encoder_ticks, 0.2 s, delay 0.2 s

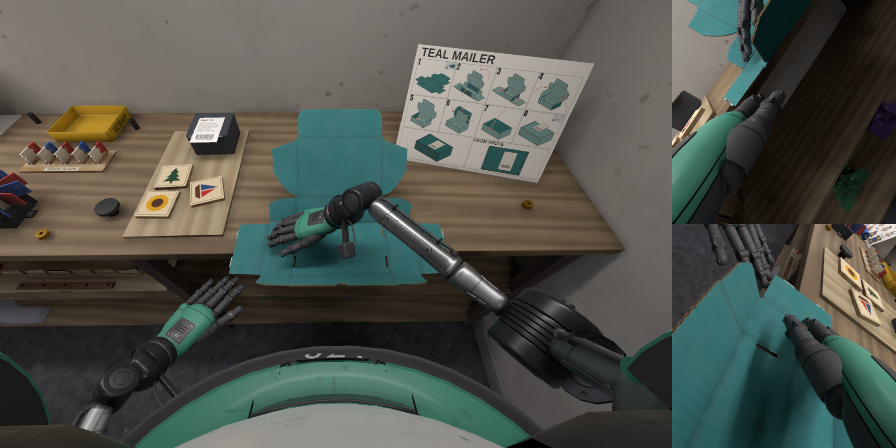R joints 25 15 -47 87 52 -65 -43, 399 49 861, 0 0 -100, 14 99 0, 30, tips 55 104 74, 27 144 96, 4 153 102, -18 145 97, -40 124 84. L joints -49 13 13 116 68 -29 -73, 243 270 799, 28 0 -96, -84 48 -24, 30, tips 56 -104 75, 27 -143 96, 4 -153 102, -17 -142 101, -40 -122 87. Torso joints 390. Base. Head -1 55. Camera 78 -1 1438, 57 -1 -82, -2 -100 0
2338,2216,1513,3034,2639,1309,1558,30,55,104,74,27,144,96,4,153,102,-18,145,97,-40,124,84,1491,2192,2193,3364,2823,1718,1218,30,56,-104,75,27,-143,96,4,-153,102,-17,-142,101,-40,-122,87,390,0,0,2048,2035,2670

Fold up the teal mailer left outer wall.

2327,2205,1507,2982,2644,1350,1521,30,55,104,74,27,144,96,4,154,101,-18,144,97,-40,125,83,1570,2204,2178,3371,2687,1682,1358,30,55,-103,75,27,-144,96,4,-153,102,-18,-146,96,-40,-123,83,391,0,0,2048,2035,2670
